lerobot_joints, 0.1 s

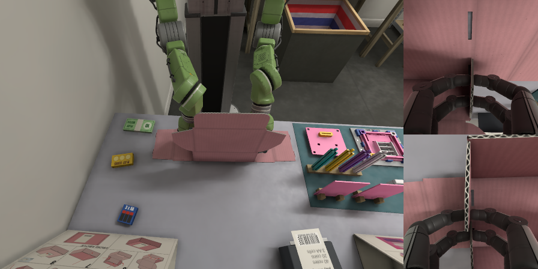R joints -12 -8 40 68 137 124 63, 473 -112 23, 0 0 -100, 6 100 0, 0, tips 18 -9 130, 18 5 130, -18 8 130, -18 -7 131. L joints -14 -6 11 98 148 90 75, 532 106 35, 48 -3 -88, 6 100 0, 0, tips 19 8 130, 18 -6 129, -18 -7 130, -18 8 130. Torso joints 745. Base. Camera 864 -86 661, -55 1 -84, 3 100 -1
{"right_j1.pos": -12.2, "right_j2.pos": -8.3, "right_j3.pos": 39.8, "right_j4.pos": 67.8, "right_j5.pos": 137.2, "right_j6.pos": 123.5, "right_j7.pos": 62.7, "right_grip.pos": 0, "right_thumb_x.pos": 18.4, "right_thumb_y.pos": -9.5, "right_thumb_z.pos": 129.5, "right_index_x.pos": 18.4, "right_index_y.pos": 5.0, "right_index_z.pos": 129.9, "right_middle_x.pos": -18.4, "right_middle_y.pos": 7.6, "right_middle_z.pos": 130.4, "right_ring_x.pos": -18.4, "right_ring_y.pos": -6.7, "right_ring_z.pos": 130.7, "left_j1.pos": -14.3, "left_j2.pos": -5.7, "left_j3.pos": 11.0, "left_j4.pos": 98.1, "left_j5.pos": 148.4, "left_j6.pos": 89.6, "left_j7.pos": 74.6, "left_grip.pos": 0, "left_thumb_x.pos": 18.8, "left_thumb_y.pos": 7.8, "left_thumb_z.pos": 129.5, "left_index_x.pos": 18.4, "left_index_y.pos": -6.3, "left_index_z.pos": 129.5, "left_middle_x.pos": -18.4, "left_middle_y.pos": -6.6, "left_middle_z.pos": 130.2, "left_ring_x.pos": -18.4, "left_ring_y.pos": 7.7, "left_ring_z.pos": 129.9, "t1.pos": 745.4, "forward.pos": 0.0, "left.pos": 0.0, "turn_left.pos": 0.0}

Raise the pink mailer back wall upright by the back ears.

{"right_j1.pos": -12.4, "right_j2.pos": -7.9, "right_j3.pos": 39.4, "right_j4.pos": 67.6, "right_j5.pos": 137.5, "right_j6.pos": 123.0, "right_j7.pos": 63.1, "right_grip.pos": 0, "right_thumb_x.pos": 18.4, "right_thumb_y.pos": -1.7, "right_thumb_z.pos": 124.6, "right_index_x.pos": 18.4, "right_index_y.pos": -8.4, "right_index_z.pos": 120.7, "right_middle_x.pos": -18.4, "right_middle_y.pos": -7.3, "right_middle_z.pos": 120.8, "right_ring_x.pos": -18.4, "right_ring_y.pos": 8.2, "right_ring_z.pos": 121.0, "left_j1.pos": -14.3, "left_j2.pos": -5.8, "left_j3.pos": 10.9, "left_j4.pos": 98.2, "left_j5.pos": 148.5, "left_j6.pos": 89.0, "left_j7.pos": 74.9, "left_grip.pos": 0, "left_thumb_x.pos": 18.7, "left_thumb_y.pos": -3.2, "left_thumb_z.pos": 123.3, "left_index_x.pos": 18.4, "left_index_y.pos": 16.6, "left_index_z.pos": 112.2, "left_middle_x.pos": -18.4, "left_middle_y.pos": 18.3, "left_middle_z.pos": 106.3, "left_ring_x.pos": -18.4, "left_ring_y.pos": -18.3, "left_ring_z.pos": 105.9, "t1.pos": 745.3, "forward.pos": -0.1, "left.pos": 0.0, "turn_left.pos": 0.0}
